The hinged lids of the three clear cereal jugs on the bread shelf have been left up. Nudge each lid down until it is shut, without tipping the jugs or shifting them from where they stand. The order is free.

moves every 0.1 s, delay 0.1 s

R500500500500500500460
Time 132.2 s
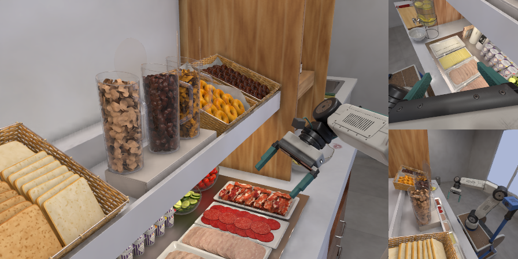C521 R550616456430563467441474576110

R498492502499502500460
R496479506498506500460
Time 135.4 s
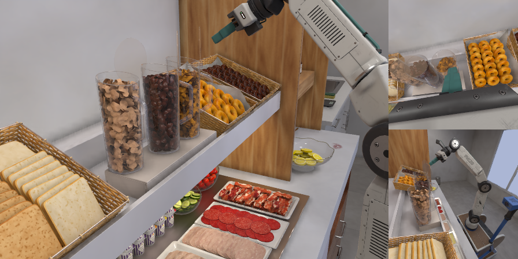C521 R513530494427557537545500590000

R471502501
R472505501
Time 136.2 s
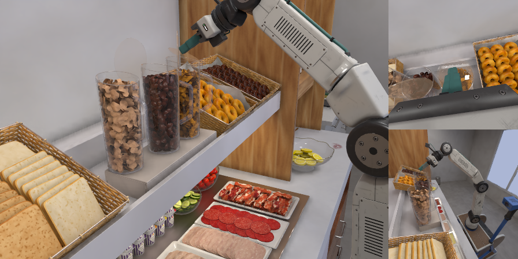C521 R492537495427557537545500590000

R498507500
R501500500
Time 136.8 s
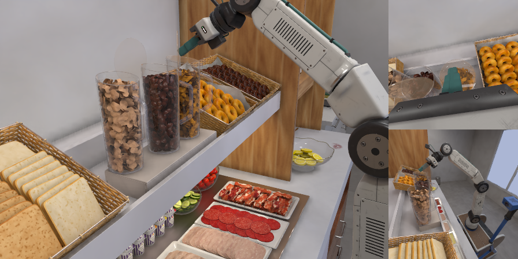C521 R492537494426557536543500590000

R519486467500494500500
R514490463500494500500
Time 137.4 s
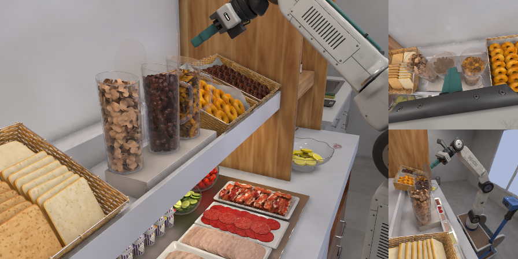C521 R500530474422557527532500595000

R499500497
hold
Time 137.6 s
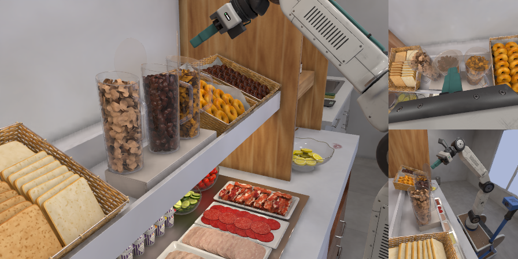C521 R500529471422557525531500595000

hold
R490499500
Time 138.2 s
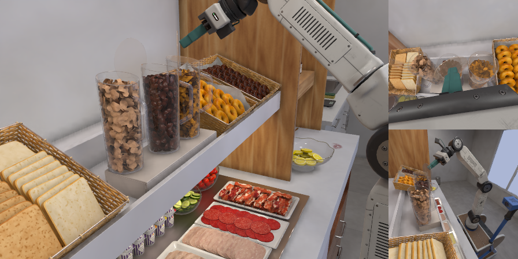C521 R492530471422557525530500595000

R474510500
R478513500
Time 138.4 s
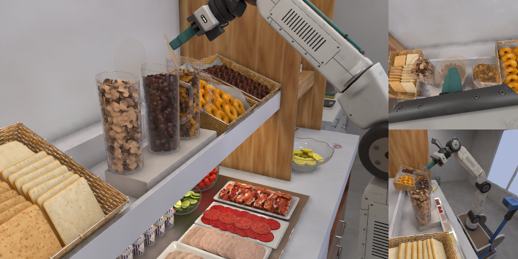C521 R486531471422557525530500595000

R481517500
R487516500
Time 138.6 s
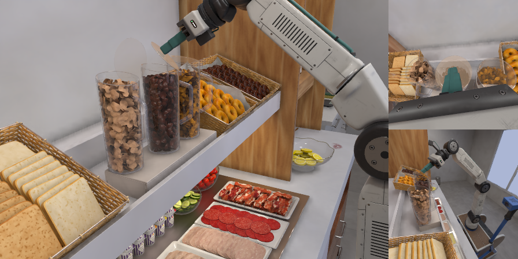C521 R481534471422557525530500595000

R492513499
R496510499
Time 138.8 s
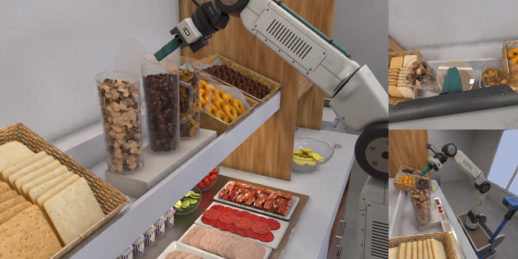C521 R477538471422557525530500595000

R498507500
R500500500
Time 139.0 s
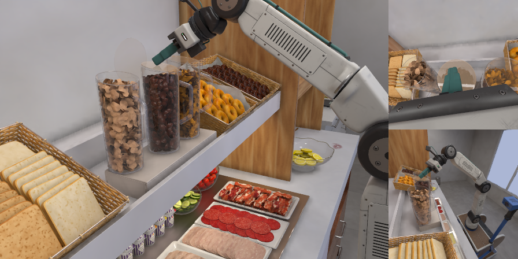C521 R477540471422557525530500595000

R502494499499499499500
R508484491500496499500
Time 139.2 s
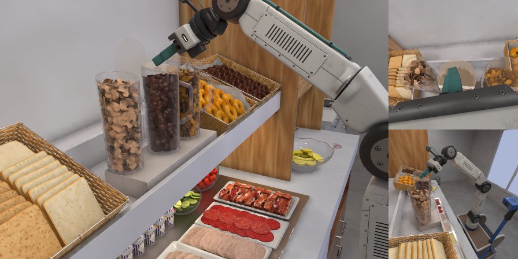C521 R477540471422557525530500595000

R514478481500493500500
R513481468500491500500
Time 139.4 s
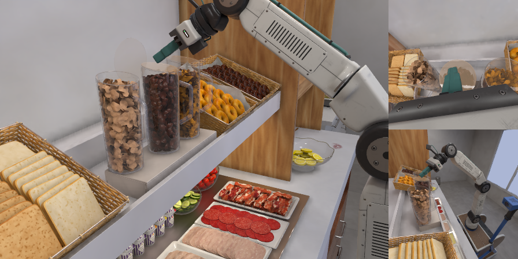C521 R478537469421557523528500596000

R508488459500491500500
R501493454500492500500
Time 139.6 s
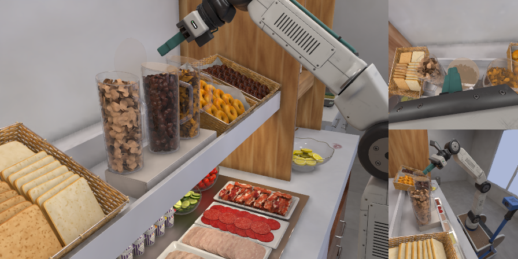C521 R481532463420557518522500598000

R496495453500493500500
R491497456500493500500
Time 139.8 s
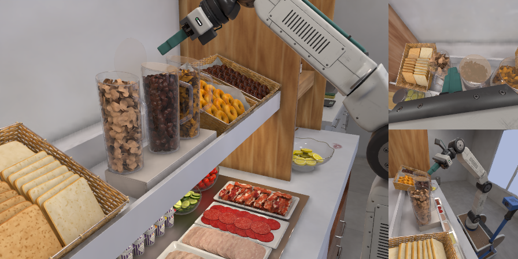C521 R482531453419557513516500599000

R489497460499493500500
R489498470499495500500
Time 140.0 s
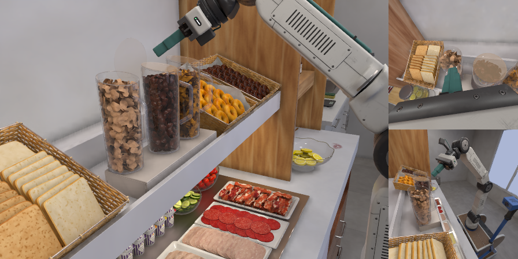C521 R480530443419557509511499599000

R490500480500496500500
R495500489
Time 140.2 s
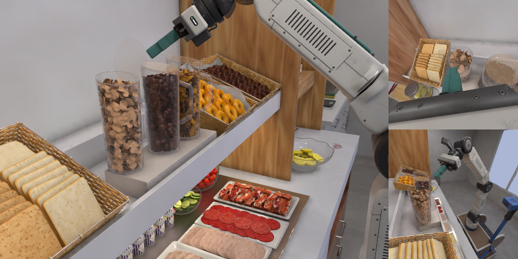C521 R477530436418557505507500600000

hold
hold
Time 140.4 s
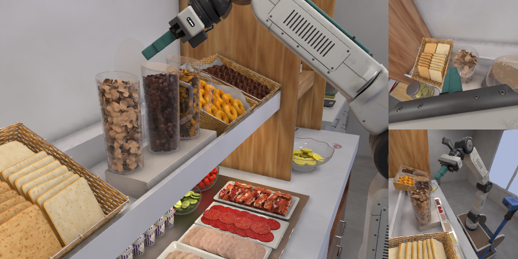C521 R476530433418557504505500600000

hold
R491499506
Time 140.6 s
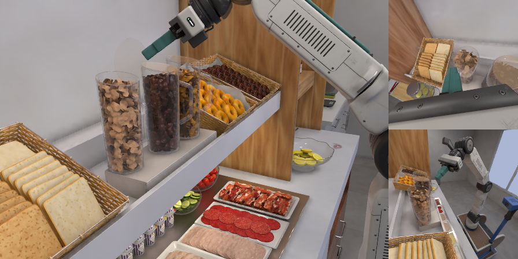C521 R476530433418557504505500600000

R482499512
R476502515
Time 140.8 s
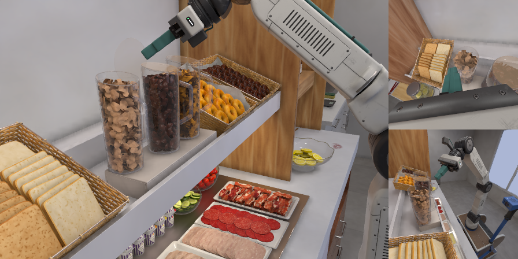C521 R475529434418557504505500600000

R478502515
R477506516
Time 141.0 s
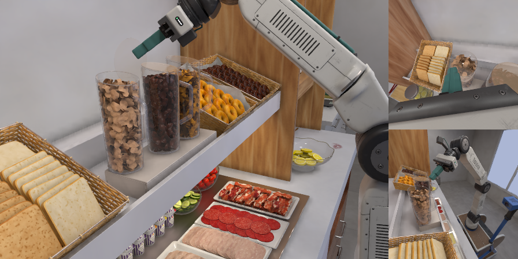C521 R470529437418557504505500600000

R479510515
R482514513
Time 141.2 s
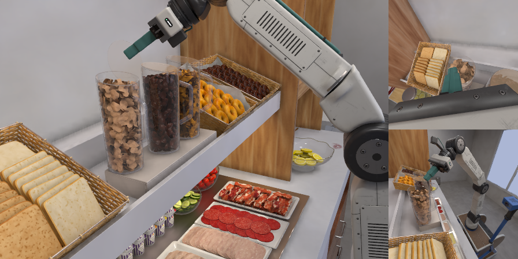C521 R464531441418558504504500600000

R485516511
R489516508
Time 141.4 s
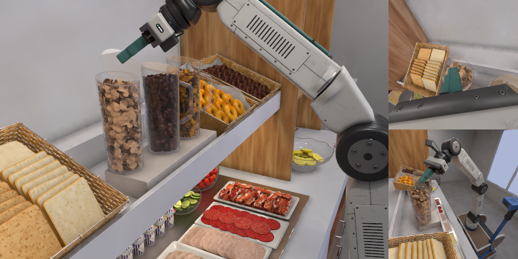C521 R460534444418557504504500600000

R493514505
R497510503
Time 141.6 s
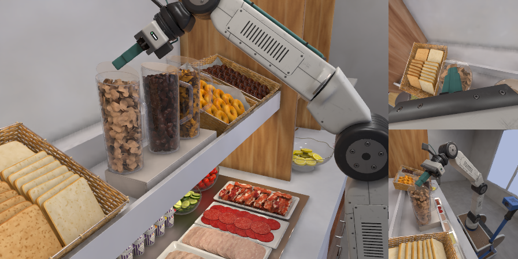C521 R457538446418557504504500600000

R499507501
R501498499
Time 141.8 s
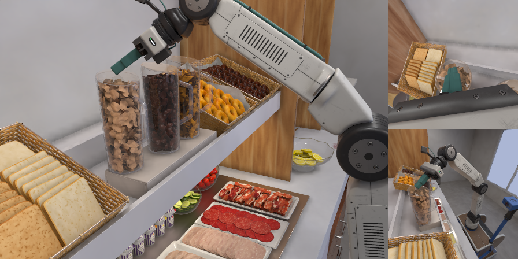C521 R457540446418557504504500600000

R504491497
R515482489500498500500
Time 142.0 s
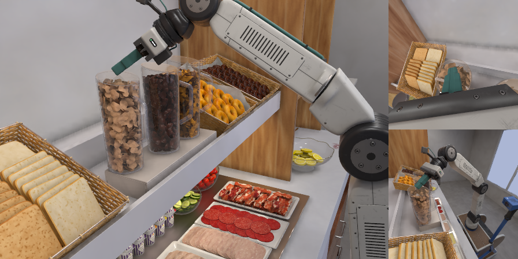C521 R457540446418557504505500600000

R527477480500497500540
R536480475500497500540
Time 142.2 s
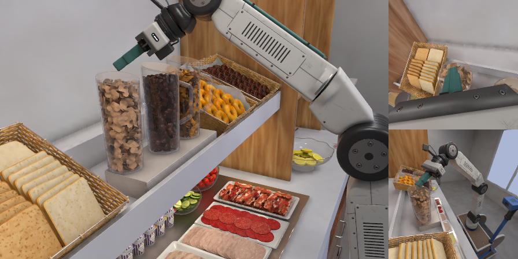C521 R460536444418557503503500600000

R540487472500497500540
R543491470500497500540
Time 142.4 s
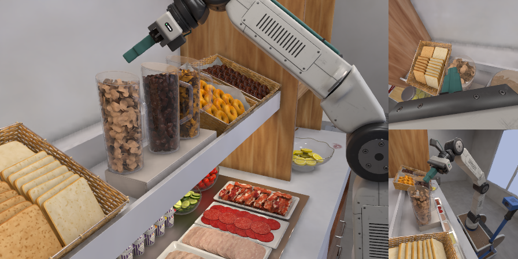C521 R467532439418557501501500600000

R543495470500497499540
R542497471500498499540
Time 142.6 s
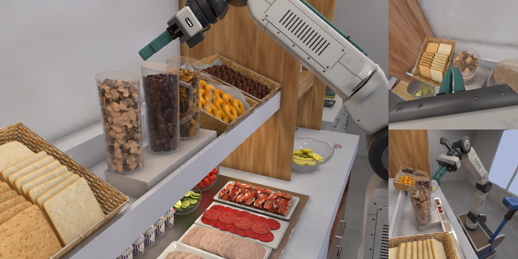C521 R477529432418557499499500600021

R538498474500498500540
R530499480500498500540
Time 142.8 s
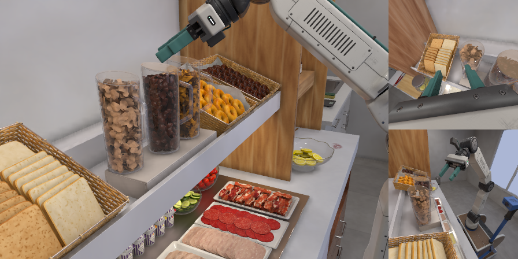C521 R486529426418557498497500600061

R520500486499499500530
R509500493
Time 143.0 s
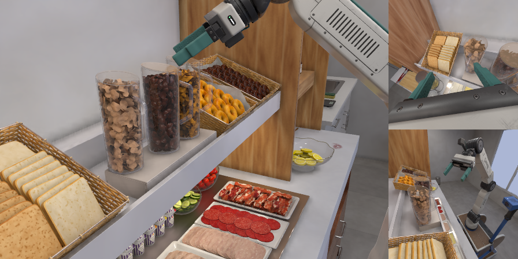C521 R493528421418557497496500600102

hold
R500501500500500499500
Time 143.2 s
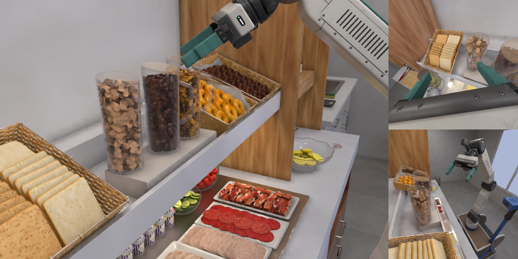C521 R496528419418557496496500600110

hold
R500500500
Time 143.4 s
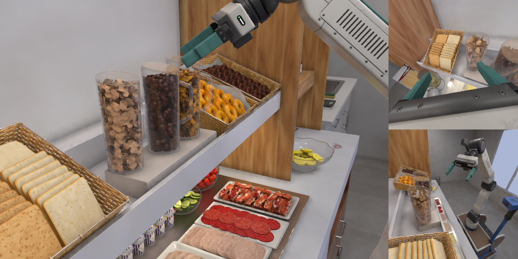C521 R496529419418557496496500600110

hold
hold
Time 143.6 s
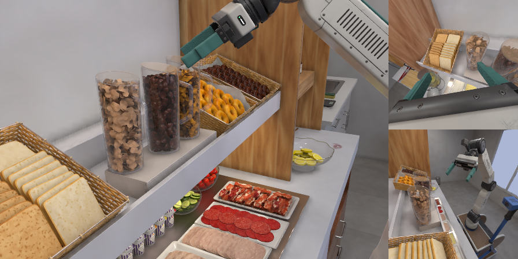C521 R496529419418557496496500600110

hold
hold
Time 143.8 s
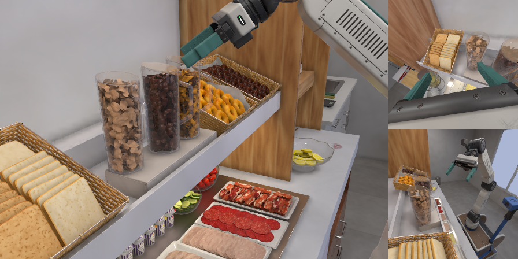C521 R496529419418557496496500600110

hold
hold
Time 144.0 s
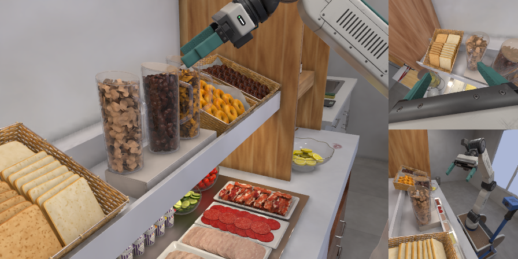C521 R496529419418557496496500600110

hold
hold
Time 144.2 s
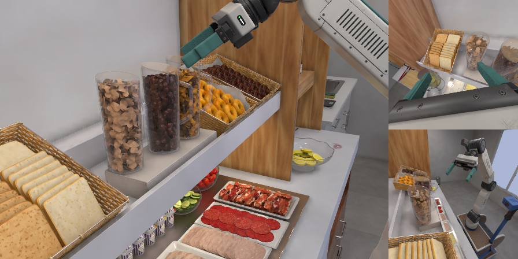C521 R496529419418557496496500600110

done
